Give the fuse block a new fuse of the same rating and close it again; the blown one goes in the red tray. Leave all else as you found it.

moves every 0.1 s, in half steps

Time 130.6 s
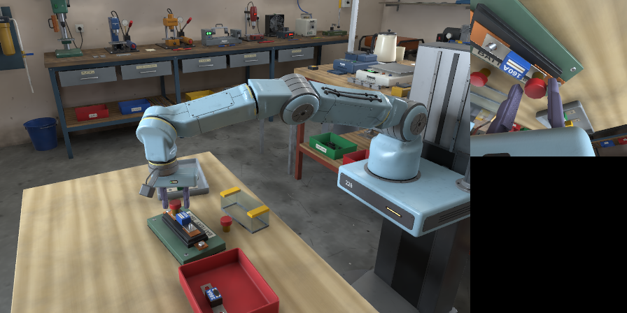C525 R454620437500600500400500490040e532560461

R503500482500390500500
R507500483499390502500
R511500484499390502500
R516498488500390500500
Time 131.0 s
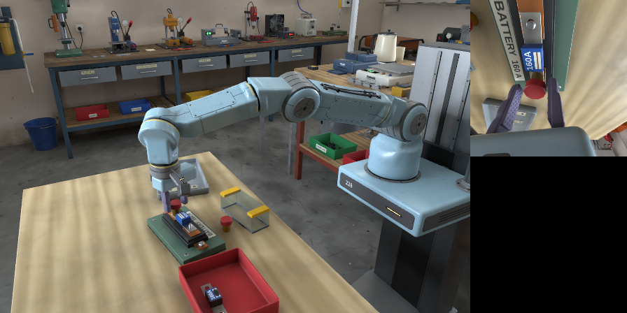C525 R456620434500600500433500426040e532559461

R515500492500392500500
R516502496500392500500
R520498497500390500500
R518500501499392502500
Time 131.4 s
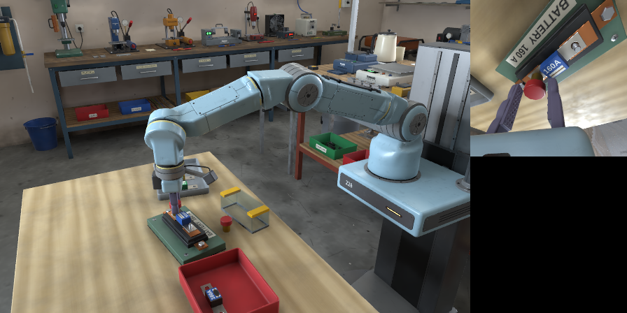C525 R460620433500600500518500402040e533553463

R517498505499390502500
R516500509500388500500
R513500512500392500500
R510500515500392500500
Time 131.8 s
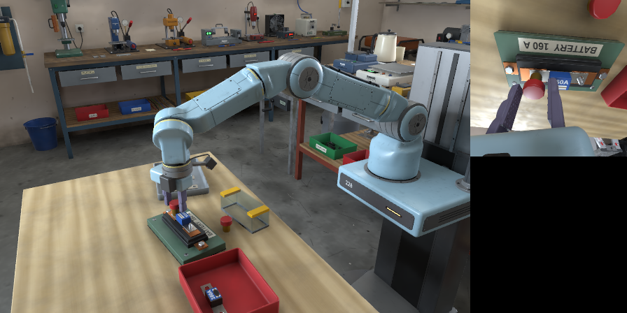C525 R463620435500600500579500439040e534547467

R508498517499390502500
R503500518499392502500
R499498518500394500500
R495500517500396500500
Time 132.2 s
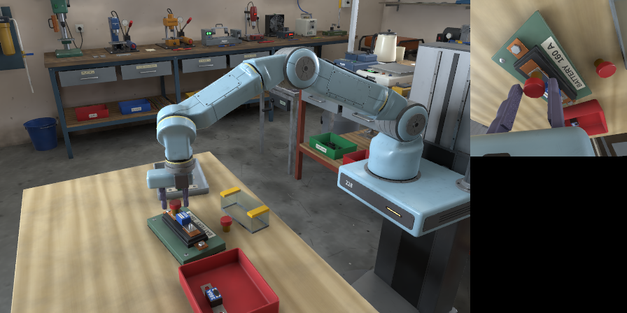C525 R463620439500600501596500528040e533544474

R494502515500400500500
R492500514500402500500
R490500507498420499500
R490500499498448499460
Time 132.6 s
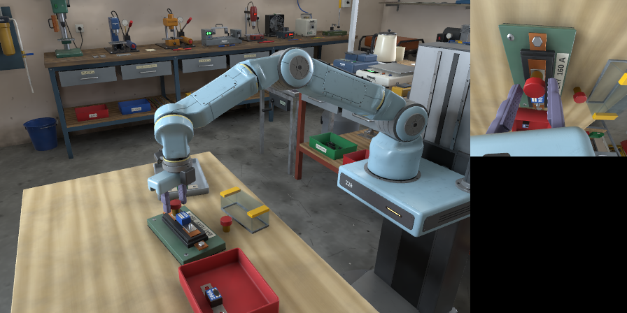C525 R462620441500600500563500578040e531546479

R492500498500474500500
R497500497500490500500
hold
hold
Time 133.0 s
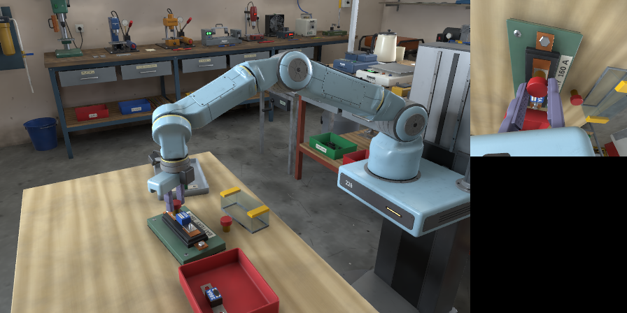C525 R461620440500600500553500585028e530547479

hold
hold
R502500499500526500500
R506500495500560500500
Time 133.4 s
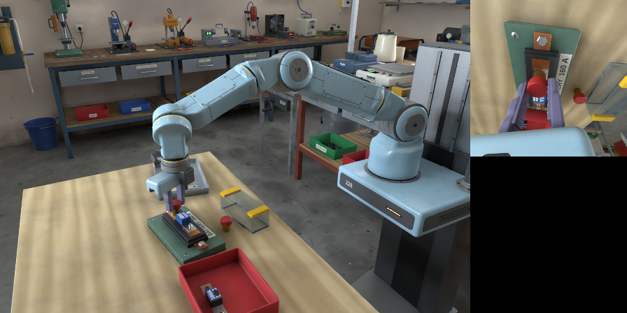C525 R461620440500600500559500581028e530547478

R507500492500584500500
R507500492501596498500
R505500489501600498500
R503500488502604499500
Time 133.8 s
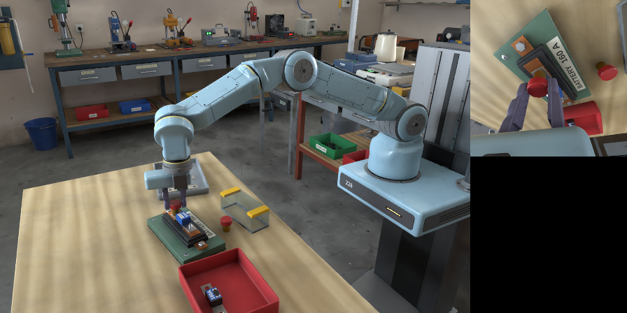C525 R462620438500600500597500525028e532546474

R501502488502606499500
R499502489501606498500
R497502489501610498500
R495502490501610498500
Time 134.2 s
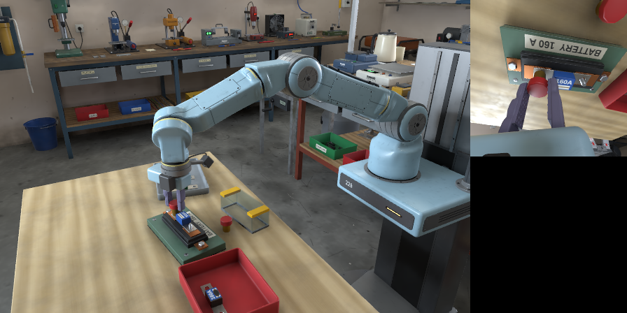C525 R461620435499600500578501437028e534547468

R492502491501610498500
R491502495499610498500
R490502497499610498500
R490502499499612498500
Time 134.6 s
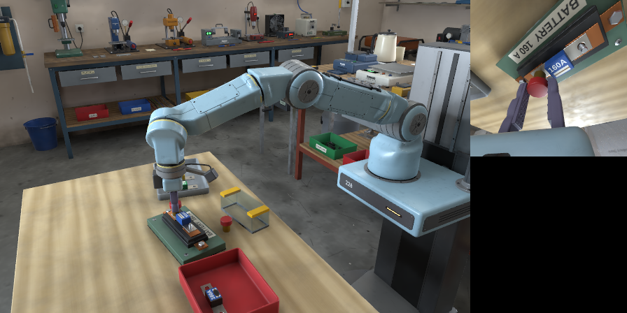C525 R459620434499600501506501400028e534551463

R491502502499610498500
R491502503499610498500
R492502506499612498500
R493502508499612498500
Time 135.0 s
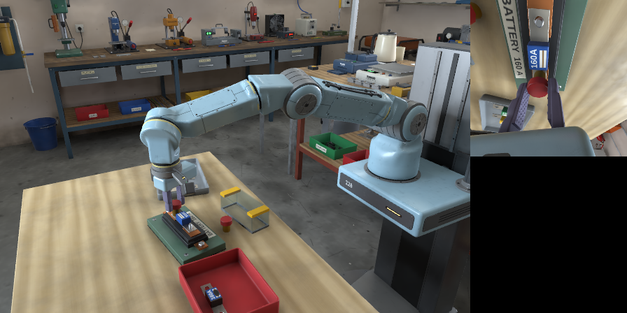C525 R456620435499600501430500429028e533557461

R495502511499610498500
R499502512498608499500
R501502511498604499500
R503502511498606499500
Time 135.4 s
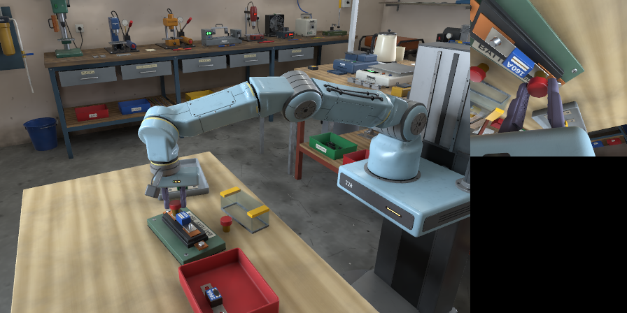C525 R455620438500600501400500502028e533558460

R505502512499606498500
R507502510501608498500
R510502509501604498500
R510502507501598498500
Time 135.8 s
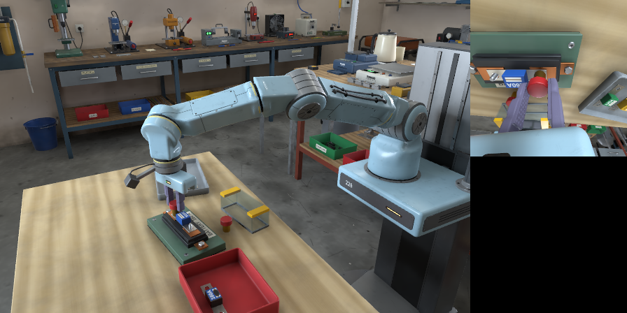C525 R456620440499600501432499573028e535556457

R509502505499576498500
R506502502499540498500
hold
hold
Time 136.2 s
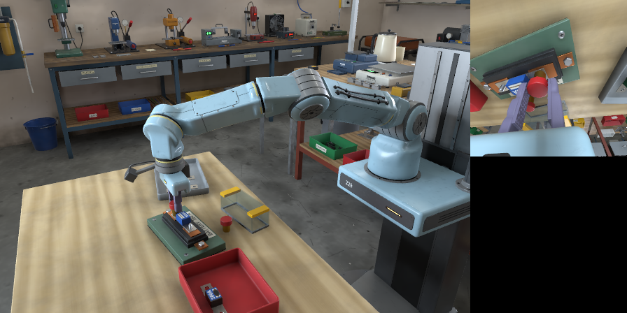C525 R457620441499600501453499589028e537556455

R502502499498500499512
hold
hold
R501502498
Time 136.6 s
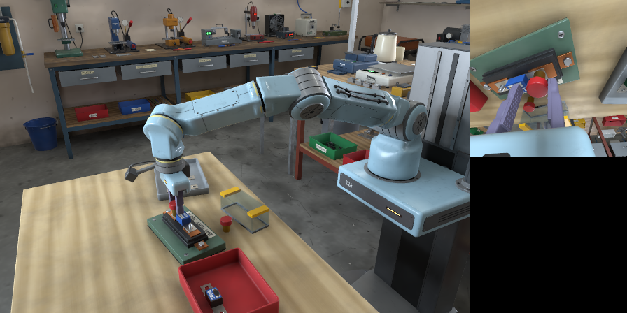C525 R457620441499600500454500589040e537555455

R501502498501498498500
R496502499501474498500
R490502499500442500500
R485500495498414501500
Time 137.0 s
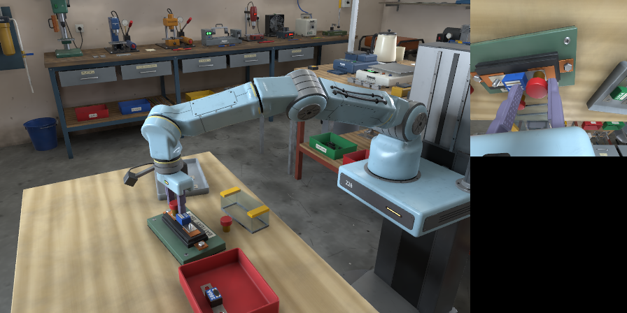C525 R456620440500600500430500571040e535557456

R486500492498398499500
R491500487500394500500
R494500484499396502500
R499498481499394502500
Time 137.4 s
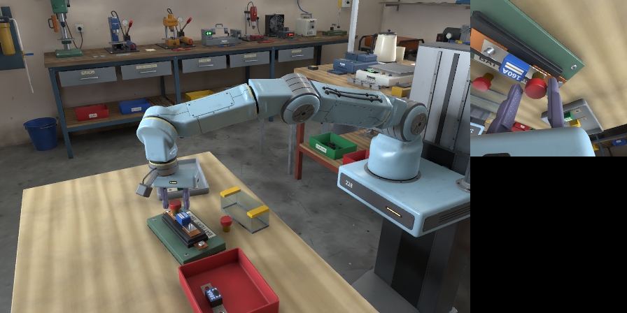C525 R454620437500600500400500500040e532560460

R503500484500392500500
R505500483500390500500
R508500486500390500500
R512500487499392502500
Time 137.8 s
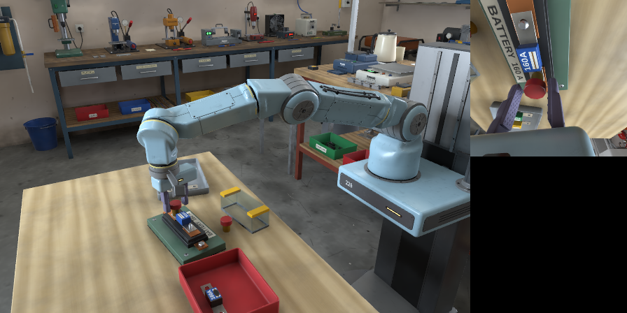C525 R455620434500600500432500427040e532560461

R516500488499390502500
R517498492500390500500
R518500497500392500500
R518500501500392500500
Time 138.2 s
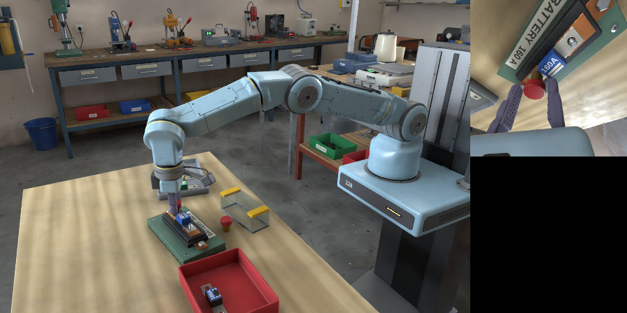C525 R459621433500600500509500400040e533554462

R518498503499390502500
R517500507499390502500
R516500511500390500500
R513500514500392500500
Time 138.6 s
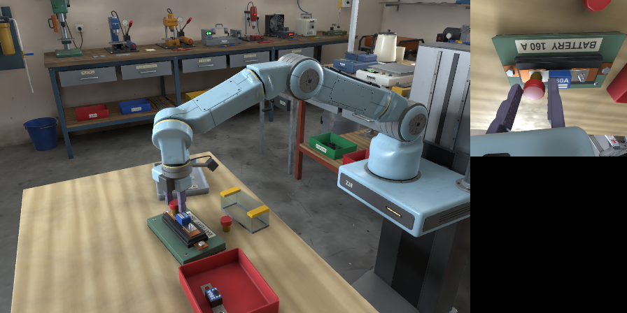C525 R463620435500600500580500439040e534548467

R508500515499390502500
R505498518499392502500
R501498517500394500500
R497500518500396500500
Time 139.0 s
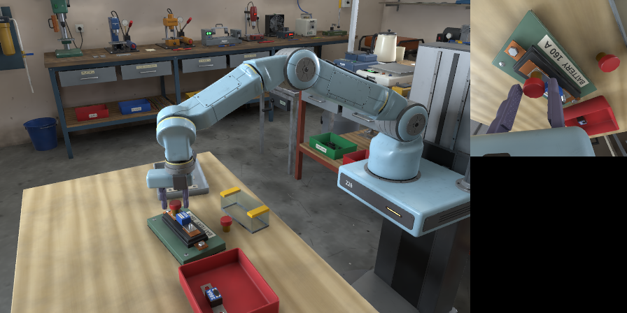C525 R463620438500600500599500517040e533544473

R495502517500398500500
R491500516500398500500
R491500510500408500500
R489500503498434499500
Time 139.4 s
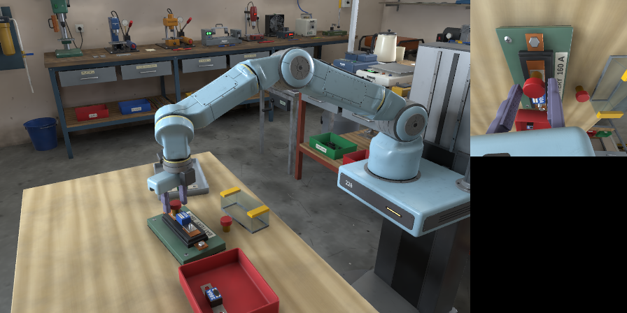C525 R462620441500600501563499577040e531546478

R490500497498460499460
R494500498500482500500
hold
hold
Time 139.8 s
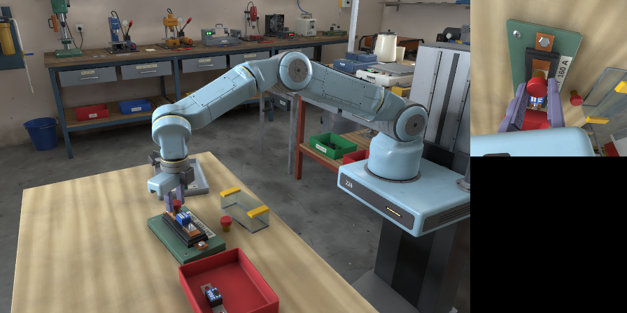C525 R461620441500600500553500585028e530548478

hold
hold
R502500501500510500500
R505500497500542500500
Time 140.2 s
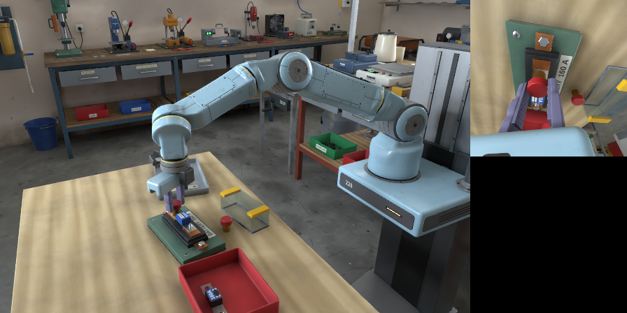C525 R461620440500600500555500583028e530547478

R506500493500574500500
R507500492500590500500
R507500490500600500500
R503500488500602500500
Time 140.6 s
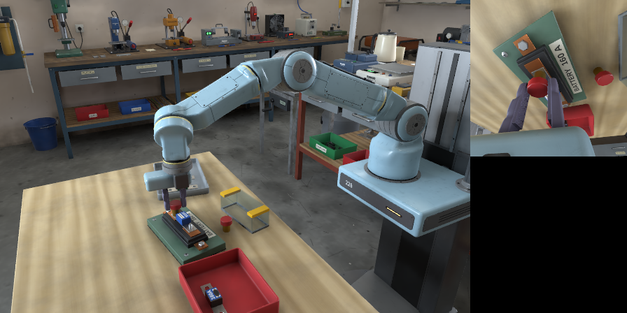C525 R462620438500600500597500524028e532546475

R501502488500606500500
R500502487501606498500
R498502487501610498500
R495502490501610498500
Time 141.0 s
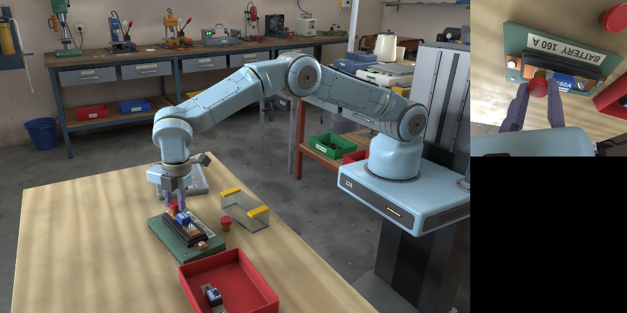C525 R461620436499600500584500446028e534547469

R492502491501610498500
R492502493501610498500
R491502495501610498500
R490502497499610498500
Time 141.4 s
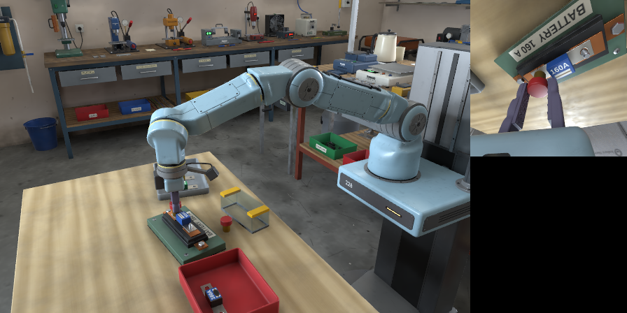C525 R459620434499600500516501401028e534551464

R489502501499612498500
R491502503499610498500
R490502505499612498500
R491502508499612498500
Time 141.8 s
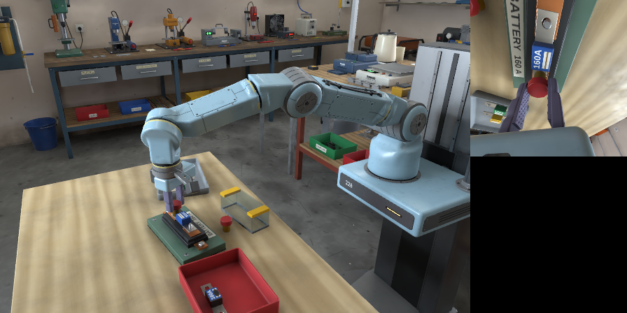C525 R456620435499600501437500422028e533556461

R493502510499612498500
R497502512499610498500
R499502512501610498500
R500502513501606498500
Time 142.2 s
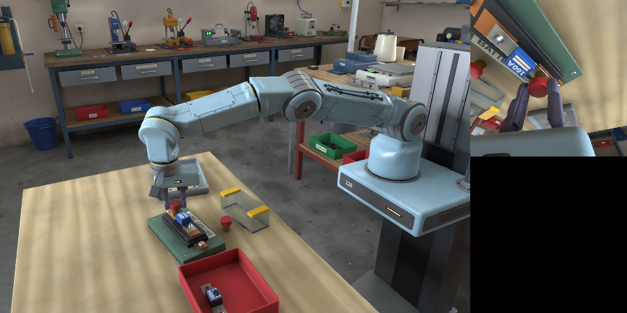C525 R455620437499600500400499494028e533558460

R503502511501606498500
R505502510501596498500
R506502508499588498500
R507502506499558498500
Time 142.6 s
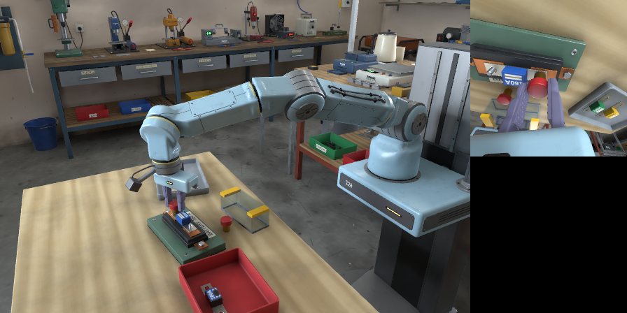C525 R456620439500600500418500557028e535557458

R505502504501526498500
hold
hold
R502502501500504500512
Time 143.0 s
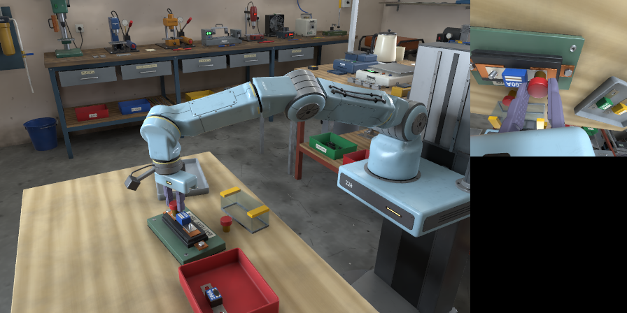C525 R456620440500600500421500561028e535557457

hold
R502502499
hold
hold
hold
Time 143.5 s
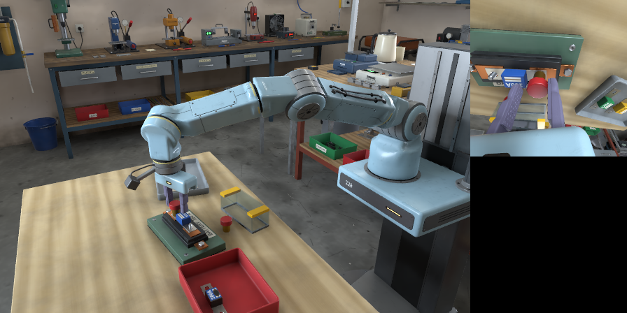C525 R456620440499600500422499563040e535557457

R499480502
R499462504501490498500
R513460500500456500500
R529476494498418499500
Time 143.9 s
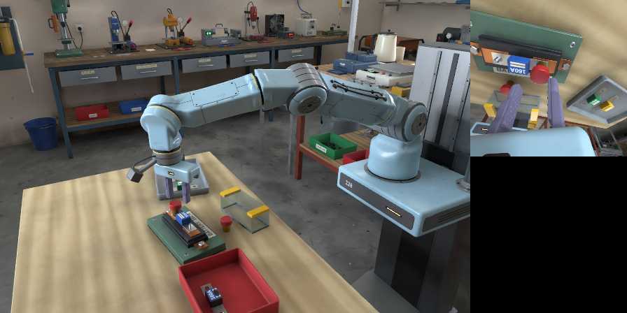C525 R457614440500600500410500544040e536553458

R539488488500396500500
R541496489500390500500
R539500488500390500500
R539498488500392500500
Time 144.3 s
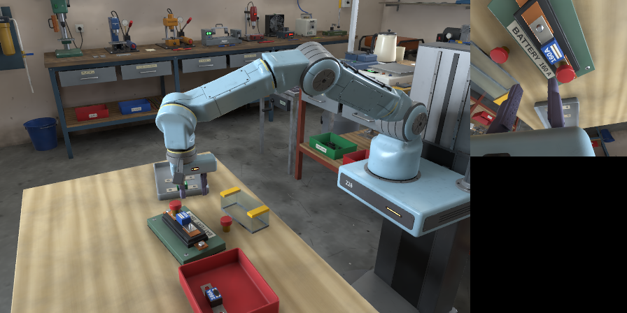C525 R465613438500600500404500473040e542542459

R539500488500392500500
R541500489500390500500
R541502489500390500500
R546506486500394500500
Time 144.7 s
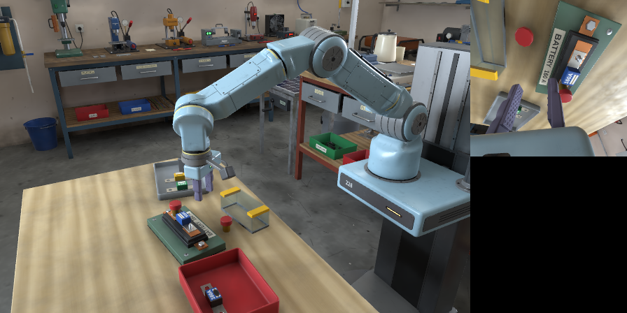C525 R475613435500600500464500407040e546533462

R557526483500410500500
R568546482500430500500
R557548483500464500500
R541538487500488500500
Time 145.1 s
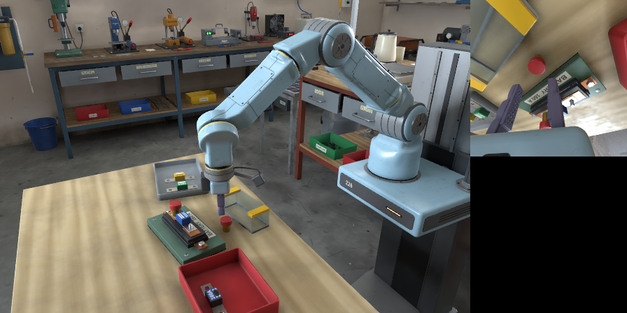C525 R488622431500600500507500400040e549528463

R523524494
R506508500
hold
hold
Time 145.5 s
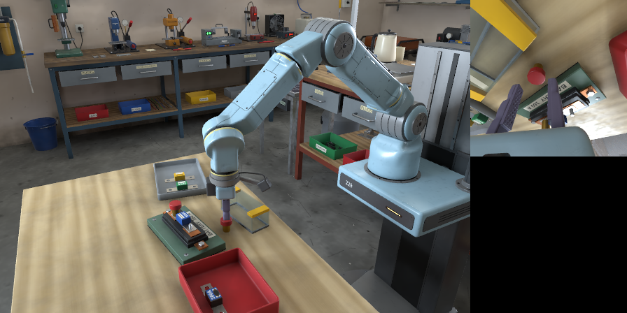C525 R490624431500600500507500400040e550527462

R498518501
R497536503
R498538506
R500522506
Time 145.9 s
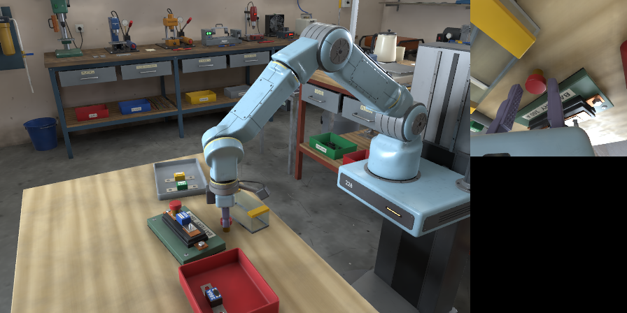C525 R489630432500600500507500400040e548530462

R500512506
hold
hold
R500500500500500500460
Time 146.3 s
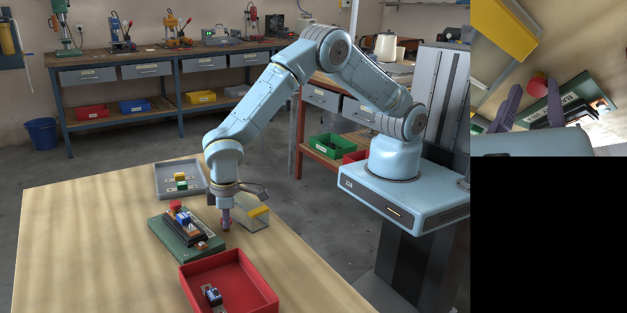C525 R489631432500600500507500400040e547531462

R500500500
hold
hold
hold
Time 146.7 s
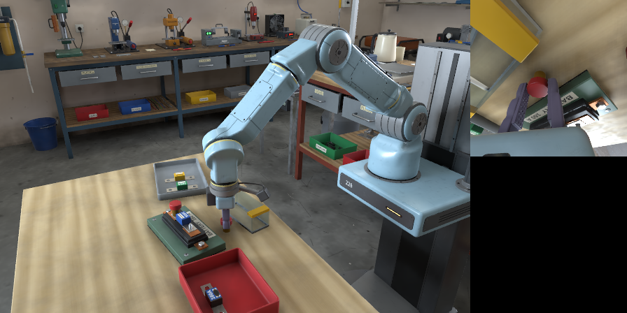C525 R489631432500600500507500400028e547531462

hold
hold
hold
R500476500500478500500
R500452500500452500500
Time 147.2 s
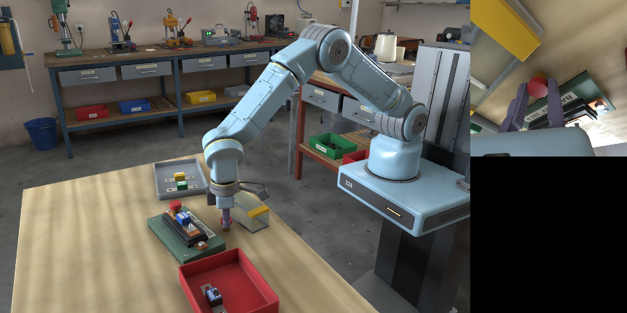C525 R489630432500600500513500401028e548530463

R498434499499426502500
R494430498500410500500
R487442496500402500500
R478464491500400500500
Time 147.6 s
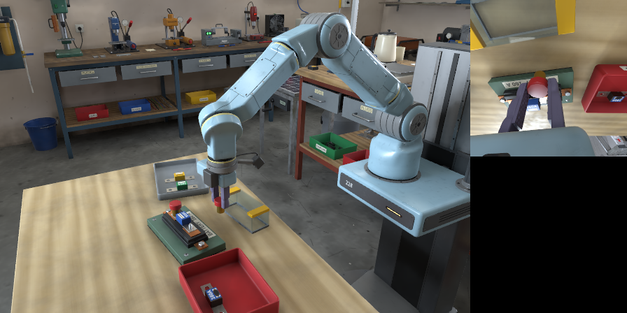C525 R488616432500600500570500429028e548525470

R472484490500400500500
R470492489498400499500
R467496490498402499500
R467498490499402502500
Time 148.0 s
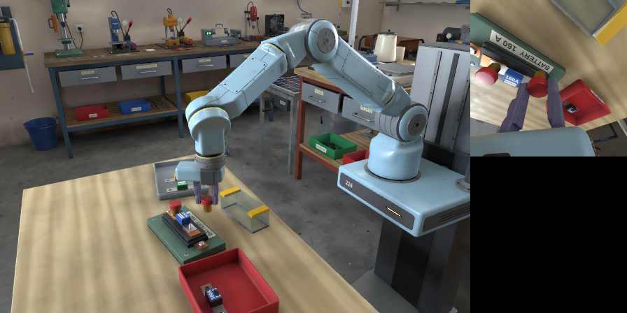C525 R481613430501600500600499496028e542530474

R470500489499404502500
R470500489500404500500
R467506490500404500500
R469510491498408499500
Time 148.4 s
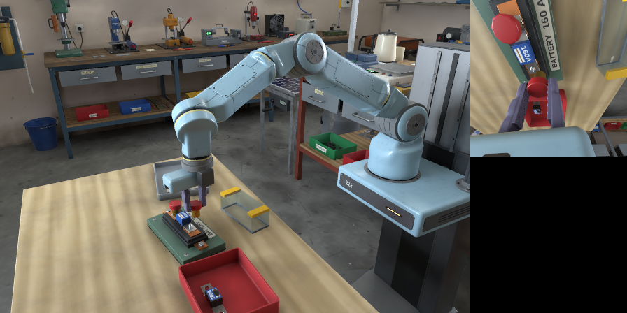C525 R474614427500600501577499564028e536538474

R478508491498426499500
R485506494500450500500
R490504497499472502500
hold
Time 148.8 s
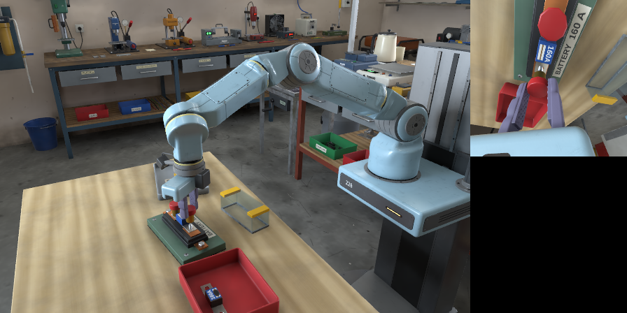C525 R470615426500600500545500589028e533543474

hold
hold
R502506501
R502514501
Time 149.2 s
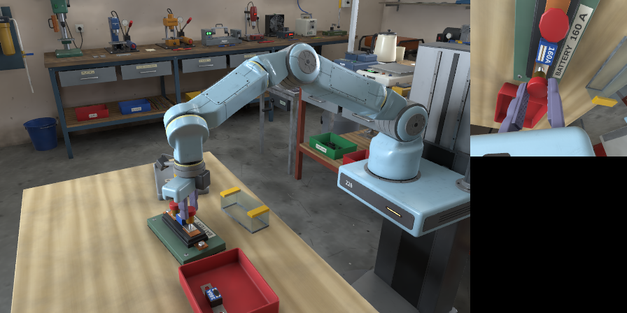C525 R471616426500600500544500590028e533543474

R500516500
R500514500
R500514500
R500512500
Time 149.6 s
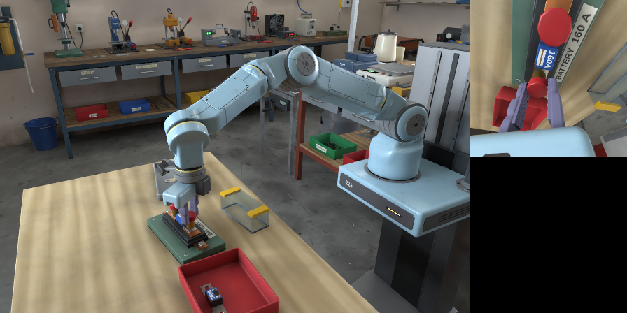C525 R471619426500600500545500589028e533544474

hold
R500506500
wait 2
R505506497501534498500
R508506494501570498500
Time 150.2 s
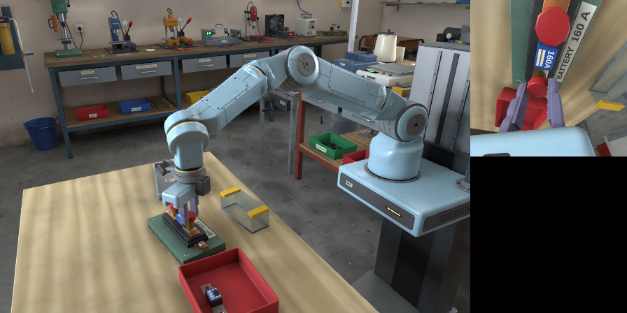C525 R471619426500600500553500585028e533544474

R509506492500590500500
R507506490501598498500
R505506489501602498500
R504506487501606498500
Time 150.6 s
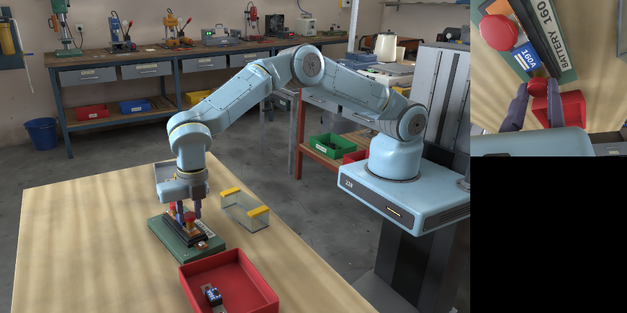C525 R472619424500600500596500529028e535543470

R502506486501608498500
R500508487501610498500
R497508489501610498500
R493508488501614498500
